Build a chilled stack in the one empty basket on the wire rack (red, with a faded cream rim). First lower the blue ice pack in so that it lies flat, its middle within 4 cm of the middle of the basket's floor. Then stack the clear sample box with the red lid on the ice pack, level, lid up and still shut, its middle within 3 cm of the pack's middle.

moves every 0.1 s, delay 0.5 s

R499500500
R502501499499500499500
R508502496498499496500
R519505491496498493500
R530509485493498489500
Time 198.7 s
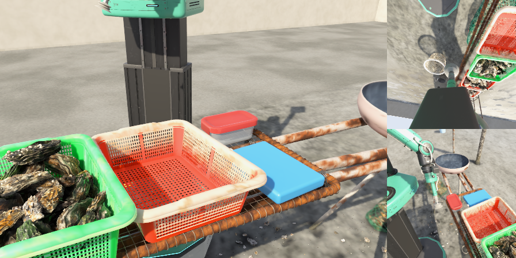C524 R437512476459590483563514423040e448399546

R539514481493498486500
R544518479494497486500
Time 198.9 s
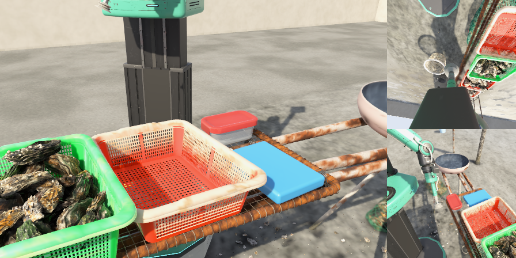C524 R437512476459590483562514423040e448399546

R546521477496497486500
R546522477497498487500
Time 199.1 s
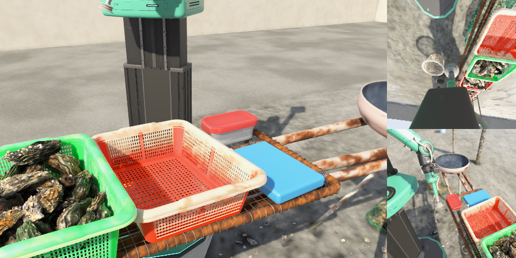C524 R440513475462591481564510423040e448399546

R545523478498498488500
R544525479499498490500
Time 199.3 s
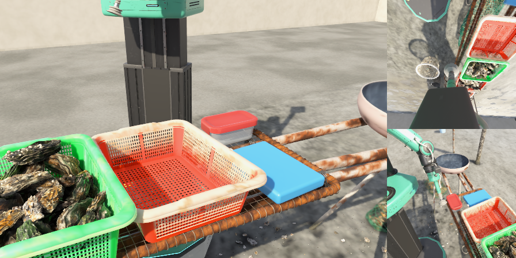C524 R448515471471592475565500424040e448399545

R543526479500498491500
R543527479500499492500
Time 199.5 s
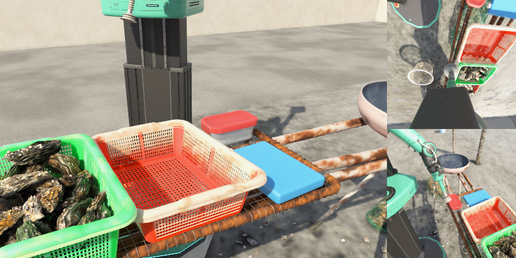C524 R458519467480594471566491426040e450400541

R542528479500499493500
R542529480501499495500
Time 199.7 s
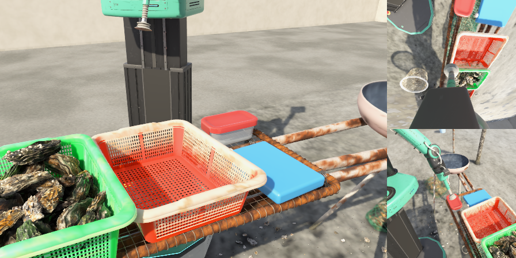C524 R468524461489595470566484427040e453401535

R541530480501499495500
R541531480501499496500
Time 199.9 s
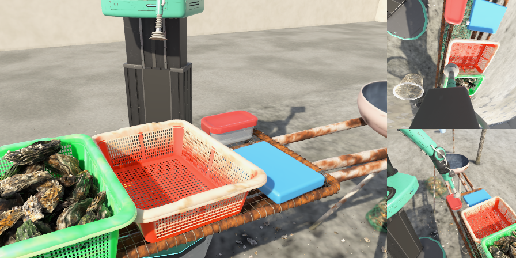C524 R477530457495595469566480428040e457404527

R540531481501499496500
R540531481501499497500
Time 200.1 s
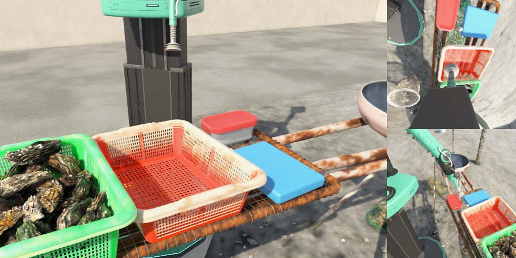C524 R487536452501595470565477428040e462408520

R539532481501500497500
R539534481502500497500
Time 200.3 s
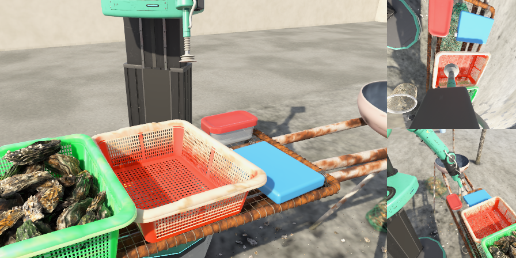C524 R496542447504596471565476428040e468414513

R539534482502499497500
R538535482501499497500
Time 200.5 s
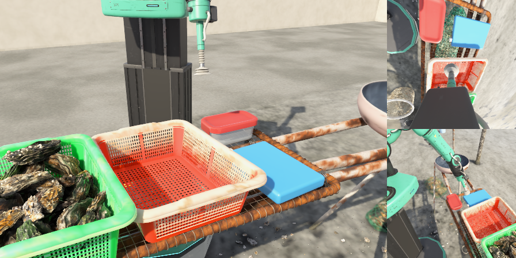C524 R505549443506596472565475428040e473420507

R536536483500500496500
R535537483499500495500
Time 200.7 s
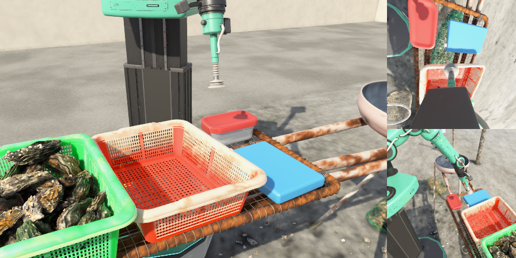C524 R514556438508596474565475428040e479428501

R529534486499500495500
R522530490499499496500
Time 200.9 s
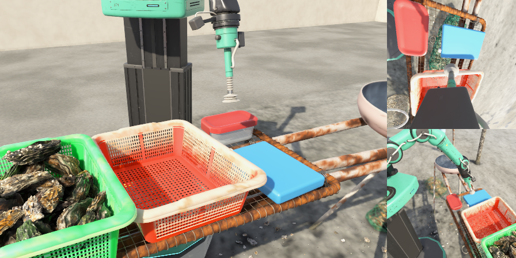C524 R523564434510597476564475427040e484437497

R515523493498499496500
R509516496
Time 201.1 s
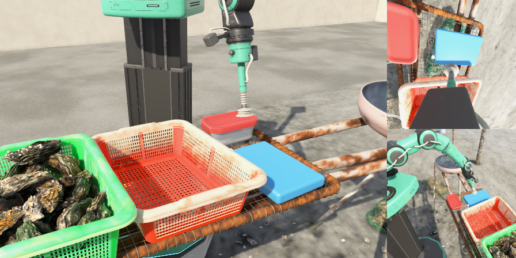C524 R532572430511597477564475427040e488448493

R504507498
R501502500
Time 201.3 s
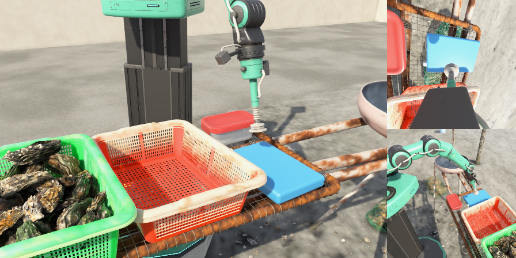C524 R539580426514596477563473427040e492459491

hold
hold
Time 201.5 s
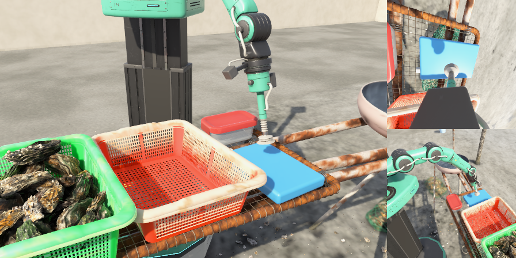C524 R543586424517596477563472428040e494469490

hold
hold
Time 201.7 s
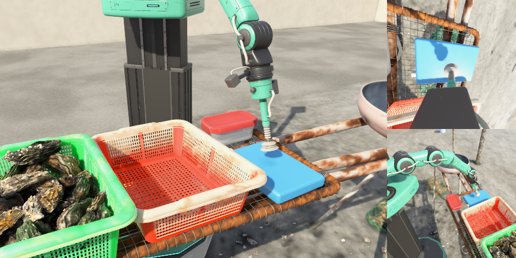C524 R545589423518595476563470428040e494474490

R498498501
hold
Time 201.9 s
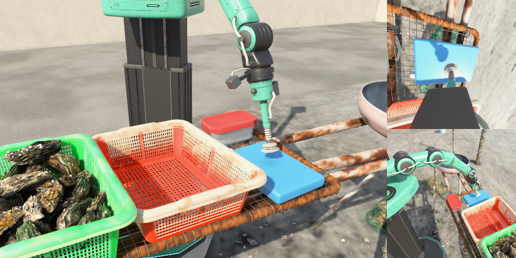C524 R545590423518595476563470428040e494475490

hold
R499499502500500499460
R499505502
R499512502
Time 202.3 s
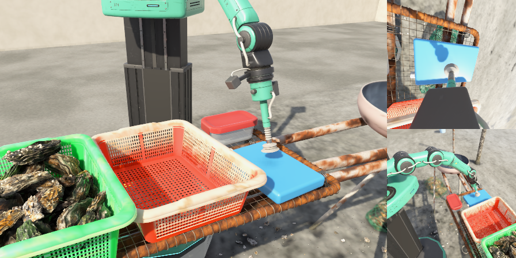C524 R545590423518595476563470428040e494475490

R500519504
R501521504
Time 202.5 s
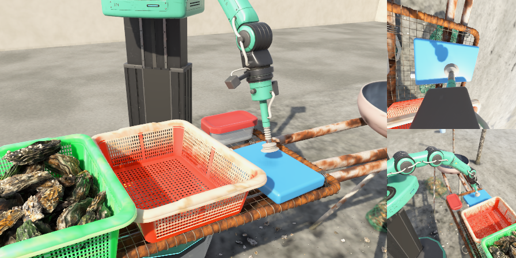C524 R545590423518595476563469428040e494475490

R500518503
R499511502
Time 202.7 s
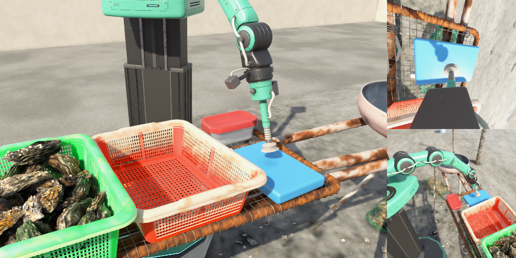C524 R545590423519595476563469428040e494475490

R498506502
hold
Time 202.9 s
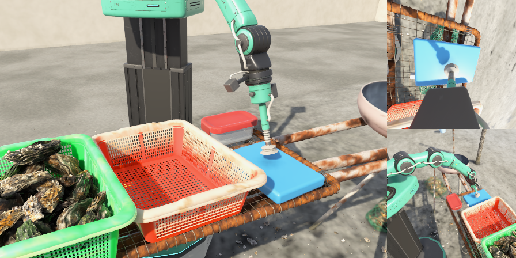C524 R545592423519595476563469428000e494477490

hold
hold
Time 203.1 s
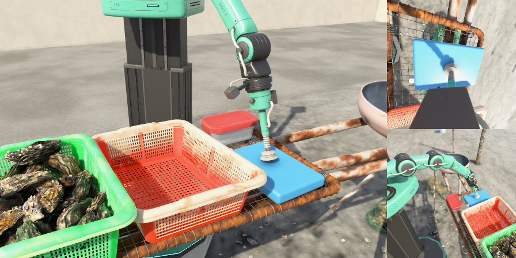C524 R545597424519595476563469428000e494482490

R501494498
R502488497
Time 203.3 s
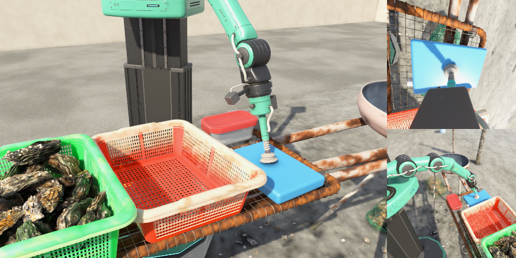C524 R546599424519595476563469428000e494485490

R503474494
R503458494
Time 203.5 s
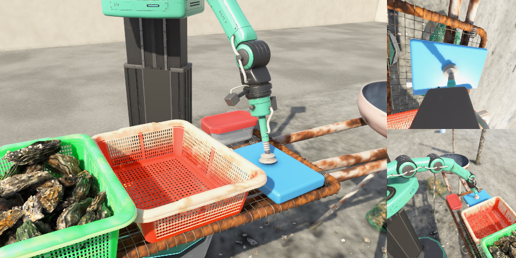C524 R546600424519595476563469428000e494486491

R501447496
R497442497
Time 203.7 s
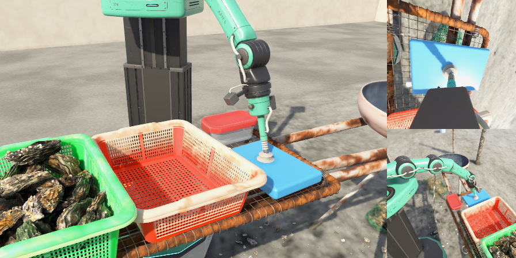C524 R545600425518596478563471428000e494487490

R485445493500500500500
R471454489501500501500
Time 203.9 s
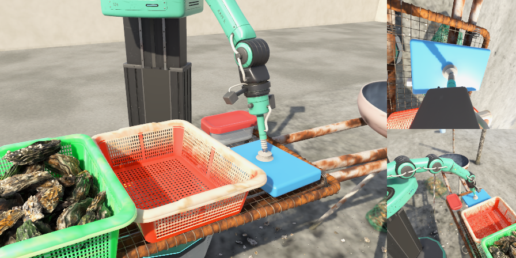C524 R544599426518596477563471428000e494485490

R458471486503501502500
R451483483503501502500
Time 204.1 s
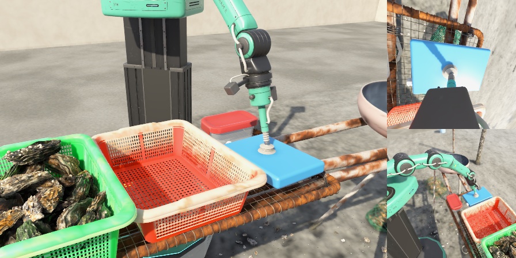C524 R545591425519595476563470428000e494477490

R446493483502500501500
R446496483501500500500
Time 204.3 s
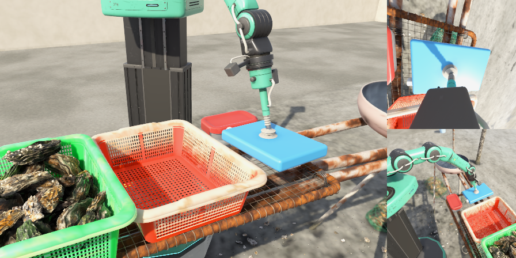C524 R544580425519595476563470428000e494466491

R446497483
R447497483499501500500
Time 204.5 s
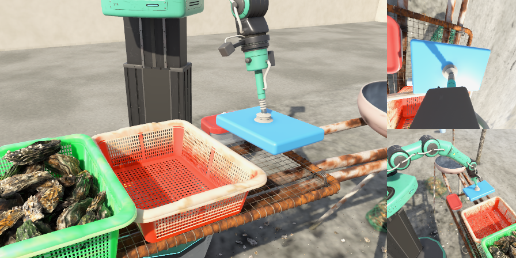C524 R539570423517596477563471428000e490457490

R447498483
R450497484
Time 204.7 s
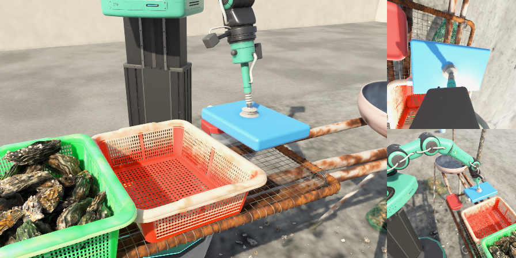C524 R528567420515597480563475427000e485454488

R455497486
R464498489
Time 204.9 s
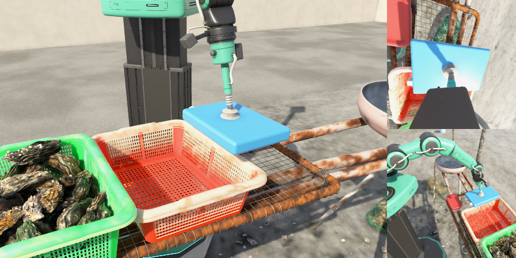C524 R516566417515597482564476427000e479452486

R475498491
R485498495
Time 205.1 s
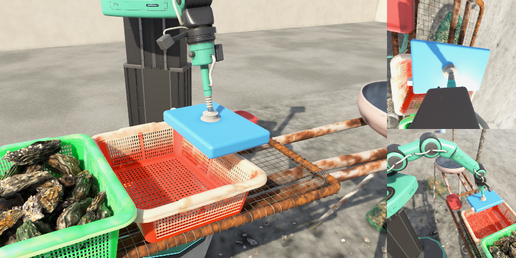C524 R505566413515597482563477426000e472451483

R493497497
hold
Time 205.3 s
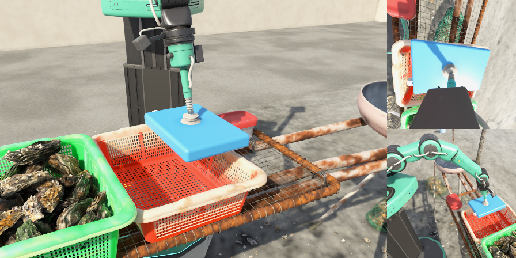C524 R494566410515597481563476426000e467451482

hold
hold
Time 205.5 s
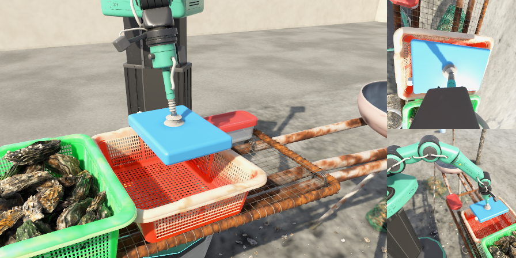C524 R486566408515597481563476426000e462451481

hold
hold
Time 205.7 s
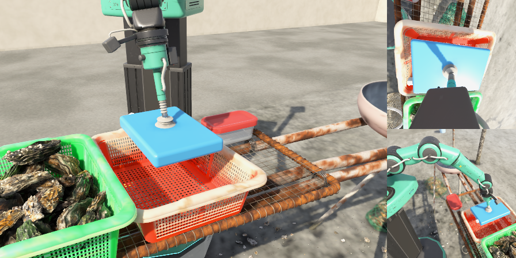C524 R482566407514597481563476426000e460451480

R500499497
R500499497499500499500
